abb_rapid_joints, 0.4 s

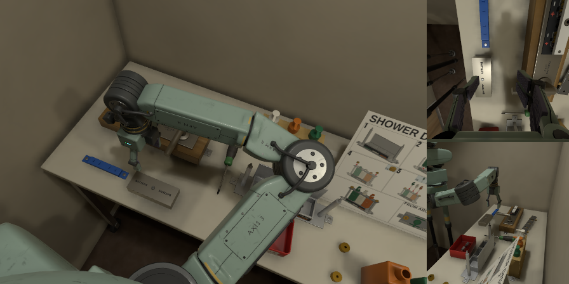R joints 20 108 -73 123 -66 93 7, 483 272 132, 1 1 -100, 98 18 2, 73. Torso joints 618. Base. Camera 253 -38 797, 47 23 -85, 54 -84 7
MoveAbsJ [19.6,108.3,-72.5,123.4,-66.1,93.4,6.8], vmax, fine, tool0;
g_MoveTo 73.4;
Set_torso [617.9];
Set_base [0.0,0.0,0.0];

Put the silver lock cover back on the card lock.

MoveAbsJ [25.4,105.4,-73.6,135.8,-67.7,89.9,12.1], vmax, fine, tool0;
